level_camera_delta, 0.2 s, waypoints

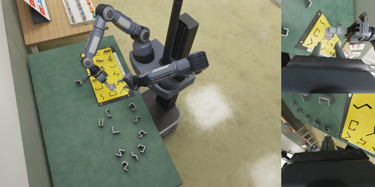R -121 1304 881, 62 71 -34, -30 62 73, 2. L -44 1256 881, -63 71 33, -62 -71 33, 46. Base. Camera 1457, 5 84 54, 100 -6 0

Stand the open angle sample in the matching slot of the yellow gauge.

R500499499501500501498 L501498500500500500500 B500500500
